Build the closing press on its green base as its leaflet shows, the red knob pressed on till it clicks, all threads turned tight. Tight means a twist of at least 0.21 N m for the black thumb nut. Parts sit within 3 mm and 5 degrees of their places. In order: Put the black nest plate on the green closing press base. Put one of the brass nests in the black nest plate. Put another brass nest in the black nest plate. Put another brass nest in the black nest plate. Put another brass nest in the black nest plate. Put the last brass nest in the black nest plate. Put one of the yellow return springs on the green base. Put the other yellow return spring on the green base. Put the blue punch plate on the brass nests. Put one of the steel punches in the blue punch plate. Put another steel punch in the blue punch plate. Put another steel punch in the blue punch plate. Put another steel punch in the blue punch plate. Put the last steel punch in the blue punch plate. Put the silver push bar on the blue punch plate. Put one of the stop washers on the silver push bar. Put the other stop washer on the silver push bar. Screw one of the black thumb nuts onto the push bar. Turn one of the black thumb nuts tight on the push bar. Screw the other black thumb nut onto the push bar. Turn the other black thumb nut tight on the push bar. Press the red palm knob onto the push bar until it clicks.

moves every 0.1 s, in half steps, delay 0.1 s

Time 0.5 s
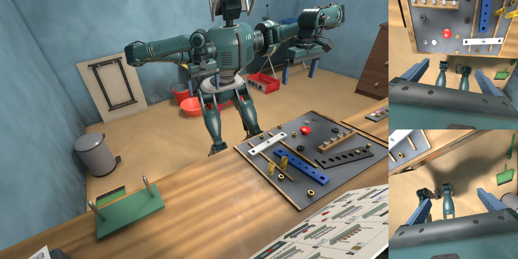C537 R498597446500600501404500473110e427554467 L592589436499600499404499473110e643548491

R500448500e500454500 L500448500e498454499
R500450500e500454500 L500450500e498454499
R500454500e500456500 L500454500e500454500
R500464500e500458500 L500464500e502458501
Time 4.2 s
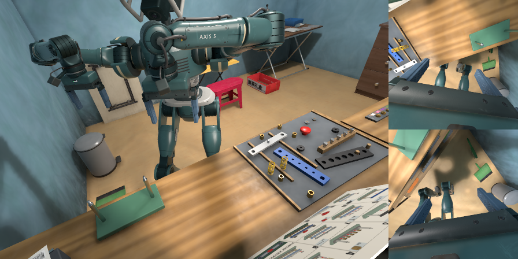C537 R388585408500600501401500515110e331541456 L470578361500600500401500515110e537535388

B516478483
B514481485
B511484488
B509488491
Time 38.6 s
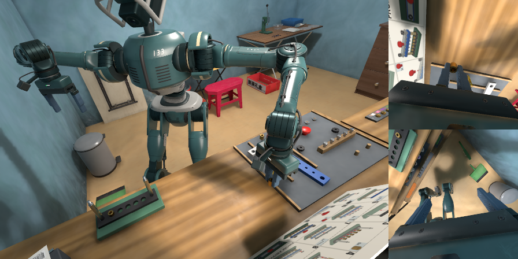C537 R371585407500600501402500521110e318541458 L533631344500600499456501590017e570562410

L389498497
L391496496500500500500e458492446
L391496496
L389496497500500500500
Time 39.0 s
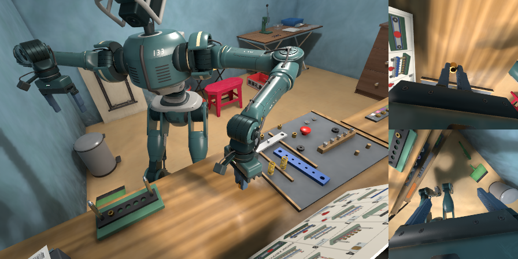C537 R371585407500600501402500521110e318541458 L510630343500600499456500590017e562561399

L390498500
L390496498
L391496496e430494445
L391496496e425494447
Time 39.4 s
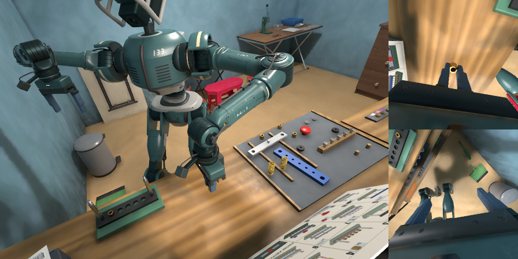C537 R371585407500600501402500521110e318541458 L489630343500600500456500590017e549561387

L390496498e422496452
L390496498e420498458
L393496497
L389496497
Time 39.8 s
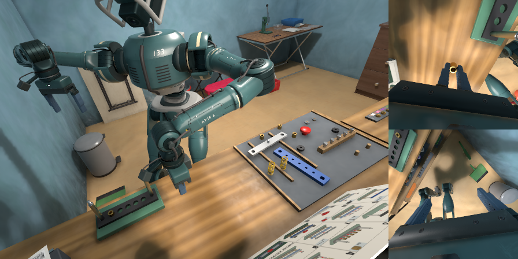C537 R371585407500600501402500521110e318542458 L466629343500600500456500590017e531561377

L390496498
L389496497
L391496496e398502484
L390498498e394502490
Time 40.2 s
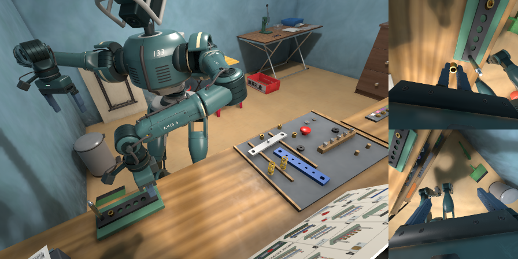C537 R371585407500600501402500521110e318541458 L439628342500600501456499590017e510562372

L390506498e392504499
L395518497
L410534497
L429550499
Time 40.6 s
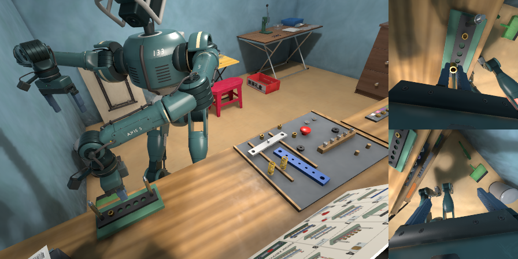C537 R370585407500600501402500521110e318541458 L419633342500600501456499590017e488565374

L455558499
L477556499
L493546497
L498534499
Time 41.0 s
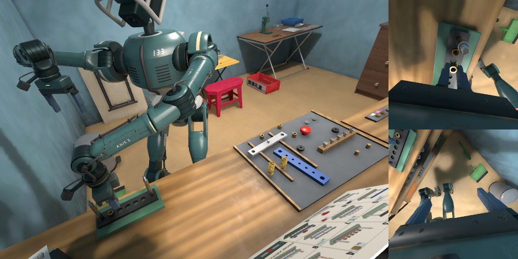C537 R371585407500600501402500521110e318541458 L414644341500600501456499590017e479573377

L500518500
hold
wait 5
L500502500
L500506500
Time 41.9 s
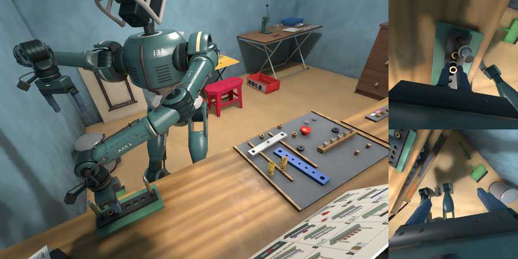C537 R370585407500600501402500521110e318541458 L414645342500600501456499590017e478574377

L500510500
L500512500
L500512500
L500510500
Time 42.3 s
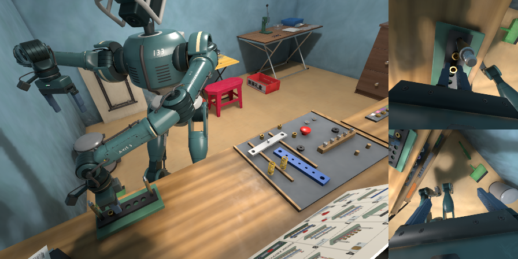C537 R370585407500600501402500521110e318541458 L414648341500600501456499590017e478575377

L500510500
L500510500
L500510500500498500510
L500504500500498500509
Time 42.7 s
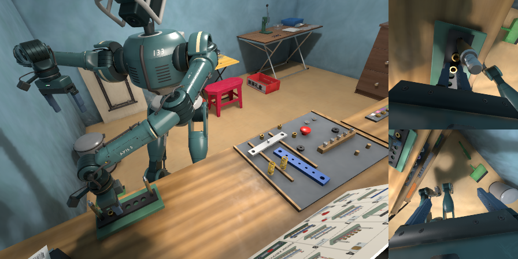C537 R370585407500600501402500521110e318541458 L414650341500600501456499590022e477577378

hold
hold
hold
hold
L500480500
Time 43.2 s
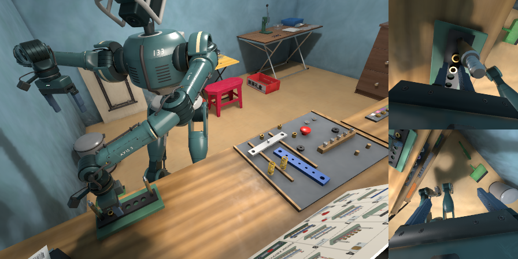C537 R370585407500600501402500521110e318541458 L414650342500600501455499589026e477577378

L500458500e508468492
L506430502
L513414505500502500504
L530404512
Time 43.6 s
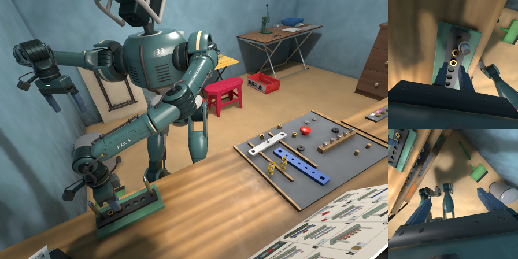C537 R370585407500600501402500521110e318541458 L415637342499600500456499590026e482568375

L547410522
L568426530e589446485
L584448537e603458491
L595474542501502498500e609478498
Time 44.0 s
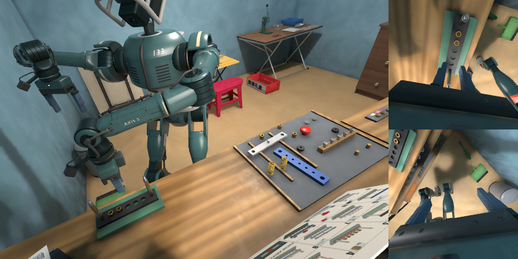C537 R370585407500600501402500521110e318542458 L428621348499600500456500590030e500558372

L603490545e611488505
L604504547e609494513
L602510547e606500520
L602514547e601502527
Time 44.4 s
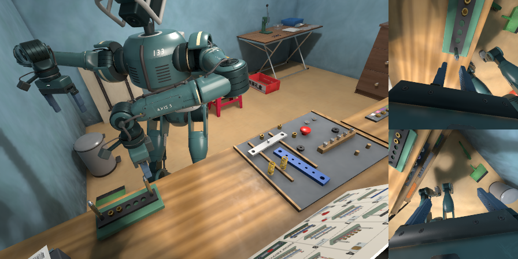C537 R370585407500600501402500521110e318541458 L450620358500600499457501590030e523556375

L602514547502502501500e602502536
L603512545
L603512545
L602512547
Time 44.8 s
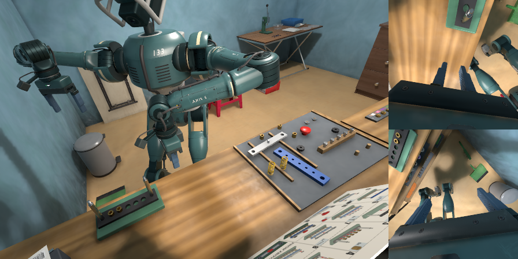C537 R370585407500600501402500521110e318541458 L472622367499600499458501591030e545557384

L600512546
L600512546
L602512547503502499500
L602512547
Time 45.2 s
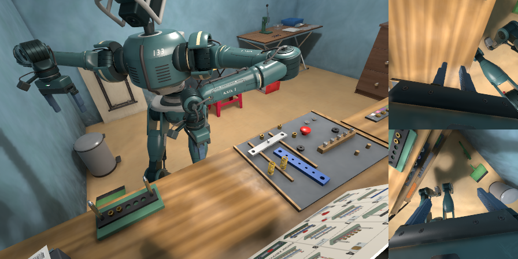C537 R370585407500600501402500521110e318541458 L493625377499600499458500591030e564560401

L601512544
L603512545
L600510546
L600510546500502500500
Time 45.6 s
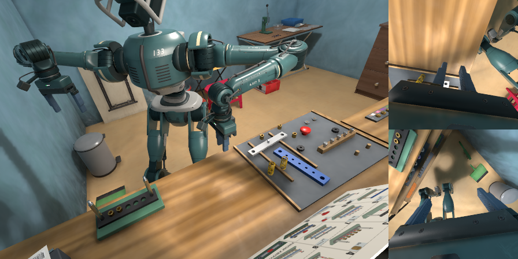C537 R371585407500600501402500521110e318541458 L517628387499600499459500591030e578563427

L600510546e525516643
L594510544e511518630
L584508537e500514610
L573508533e493510590
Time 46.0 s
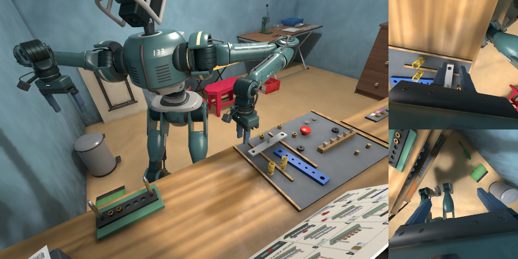C537 R371585407500600501402500521110e318542458 L534629395499600499460500591030e581566455

L560506527
L546506519
L531504513
L515502506
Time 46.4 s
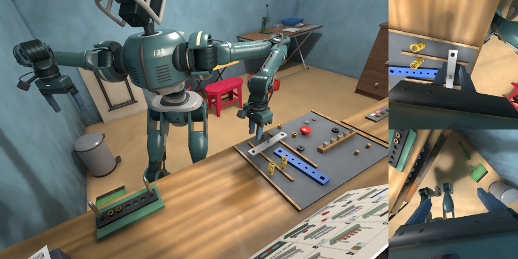C537 R371585407500600501402500521110e318541458 L545630400499600499459501591030e579567467

L506500502
hold
hold
L500500500500502500500
B502496504
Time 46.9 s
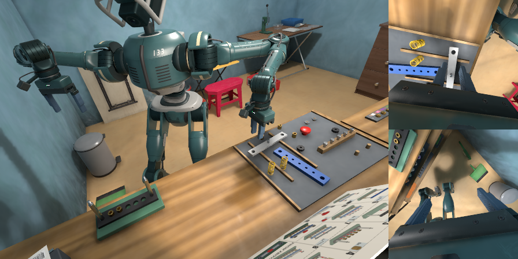C537 R370585407500600501402500521110e318541458 L545630400500600499459501591030e579567468

L500500500500500500500 B507489510
B512480516
B515474521
B518470525
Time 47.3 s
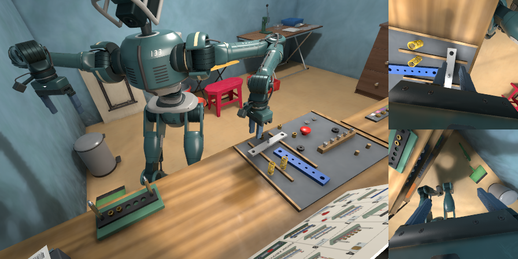C537 R367585402500600501402500518110e311541450 L542631401500600499457501590030e571567471

B519468527
B519469526
B517472524
B513478519
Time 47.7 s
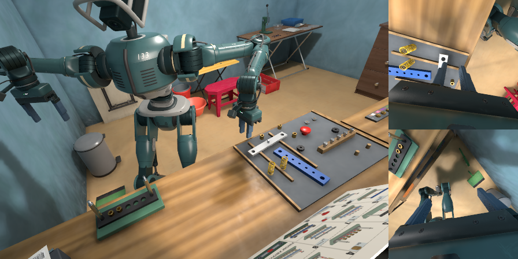C537 R358585390500600501401500510110e299541434 L532630403500600499450501587030e556567475

B508486512
B504493506
hold
hold
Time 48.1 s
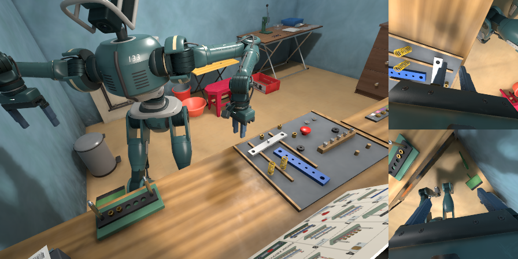C537 R354585385500600501400500507110e295541429 L529630404500600499447501585030e552567476

hold
hold
hold
L515502511
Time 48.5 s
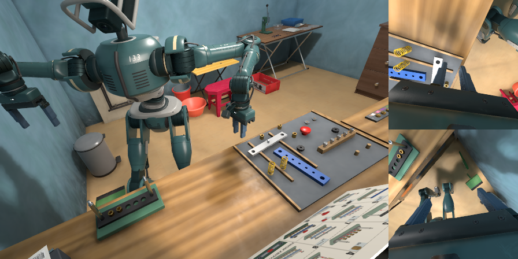C537 R355585386500600501400500507110e295541429 L529630404500600499447501585030e552567476

L532504522
L553506535
L567510543e470502557
L577516549500502500500e467502558
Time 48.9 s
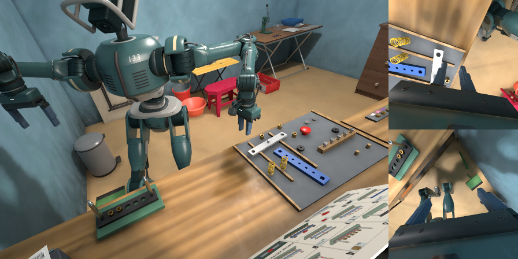C537 R355585385500600501400500507110e295541429 L539632411500600499447501585030e547566485

L578520552e468500550
L572528550e474500537
L561538541
L542544528
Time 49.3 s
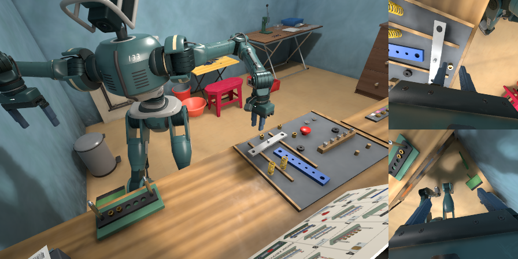C537 R355585386500600501400500507110e295541429 L554638420499600499448501585030e542566493

L527544518500502500500
L514536508
L506528502
L499516502
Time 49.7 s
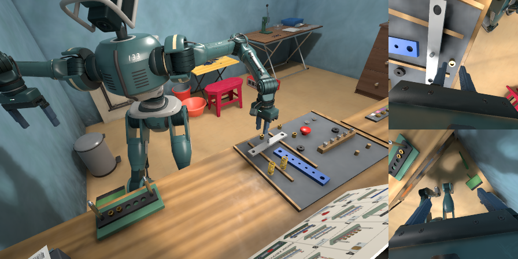C537 R355585385500600501400500507110e295541429 L558646423499600499449500586030e542567493

hold
hold
hold
hold
L503514499e502512494
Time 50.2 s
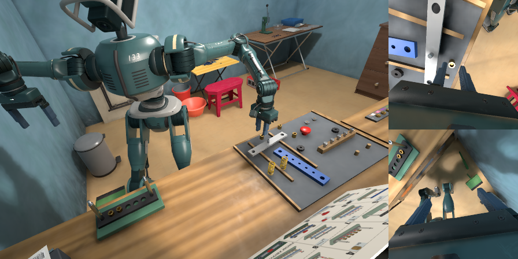C537 R355585385500600501400500507110e295541429 L558647423499600499449501586030e542567493

L505530498501500498500
L505532498
L501526498
L500516500
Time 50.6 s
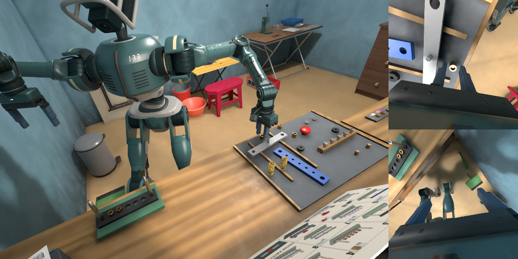C537 R355585385500600501400500507110e295541429 L559652423500600499449501586030e543569491

hold
hold
L500500500500500500479
hold
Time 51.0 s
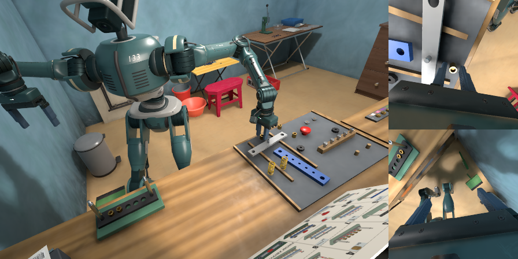C537 R355585385500600501400500507110e295541429 L559653423500600499449501586027e544569491

hold
hold
hold
hold
L498480499
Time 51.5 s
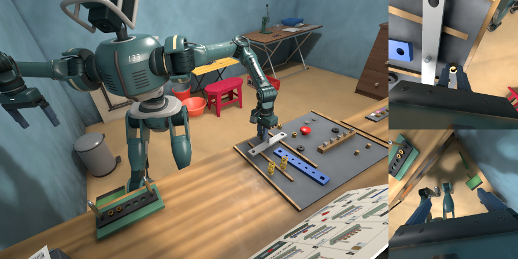C537 R355585385500600501400500507110e295541429 L559653423500600499449501586017e544569491

L494458493
L475444477e501496498
L455442457e511500485
L438450440e524502464
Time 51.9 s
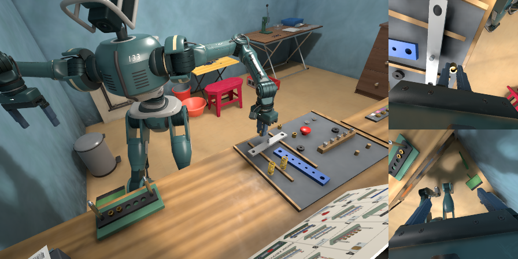C537 R355585386500600501400500507110e295541429 L555644419500600499449501586017e544568490

L427464431502502501500e535504443
L420474426
L419478425
L414482430
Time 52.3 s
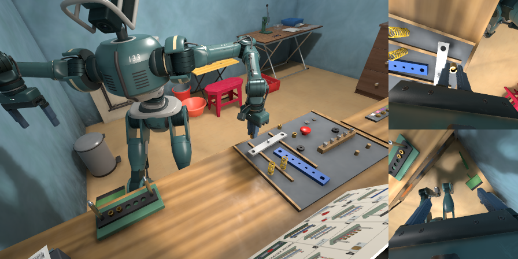C537 R355585385500600501400500507110e295541429 L539637405500600500450500586017e552568475

L411480433500502500500
L410480436
L408478440
L405476447497502501500
